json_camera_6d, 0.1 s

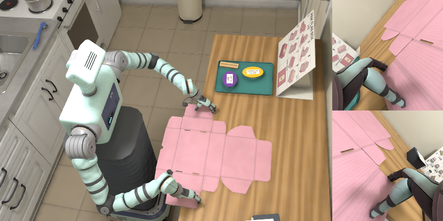R 106 417 1637, 7 56 82, 98 14 -17, 81, tips 13 -11 103, 18 89 104, 3 90 105. L 214 0 1914, 7 56 82, -98 -14 17, 81, tips 13 10 103, 18 -89 104, 4 -89 105. Base. Camera 2454, -13 -57 -81
{"right": {"position": [0.106, 0.417, 1.637], "rotation": [0.209, -0.816, 0.539, 0.976, 0.137, -0.172], "gripper": 0.081, "thumb": [0.013, -0.011, 0.103], "index": [0.018, 0.089, 0.104], "middle": [0.003, 0.090, 0.105]}, "left": {"position": [0.214, 0.000, 1.914], "rotation": [-0.209, 0.815, -0.540, -0.976, -0.135, 0.173], "gripper": 0.081, "thumb": [0.013, 0.010, 0.103], "index": [0.018, -0.089, 0.104], "middle": [0.004, -0.089, 0.105]}, "base": [0.000, 0.000, 0.000]}

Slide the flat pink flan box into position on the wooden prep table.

{"right": {"position": [0.089, 0.416, 1.643], "rotation": [0.209, -0.817, 0.538, 0.977, 0.148, -0.155], "gripper": 0.081, "thumb": [0.013, -0.010, 0.103], "index": [0.018, 0.089, 0.104], "middle": [0.003, 0.086, 0.107]}, "left": {"position": [0.196, 0.000, 1.920], "rotation": [-0.209, 0.814, -0.542, -0.977, -0.146, 0.157], "gripper": 0.081, "thumb": [0.013, 0.010, 0.103], "index": [0.018, -0.089, 0.104], "middle": [0.004, -0.086, 0.106]}, "base": [0.000, 0.000, 0.000]}
